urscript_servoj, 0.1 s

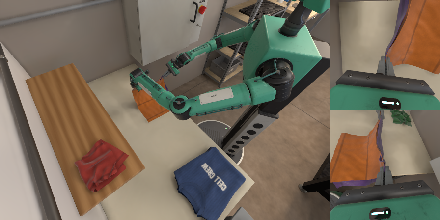R joints 38 36 -63 101 28 -44 -1, 641 -82 929, 61 44 -65, 77 -52 37, 3. L joints 65 20 -73 56 75 -61 -95, 786 110 939, 23 -33 -92, -76 53 -38, 3. Torso joints 781. Base. Camera 405 824 1776, 13 -57 -81, -96 -29 5
servoj([0.6631, 0.6223, -1.0952, 1.7587, 0.4898, -0.7657, -0.0151]) # right
rq_move(248) # right
servoj([1.1312, 0.3486, -1.2709, 0.9816, 1.3092, -1.0680, -1.6629]) # left
rq_move(249) # left
set_torso([0.781])
set_base([0.000, 0.000, 0.0000])

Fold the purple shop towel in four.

servoj([0.6380, 0.6142, -1.0878, 1.8134, 0.4399, -0.8117, 0.0209]) # right
rq_move(255) # right
servoj([1.1121, 0.4165, -1.2705, 1.0920, 1.2938, -1.0731, -1.6176]) # left
rq_move(255) # left
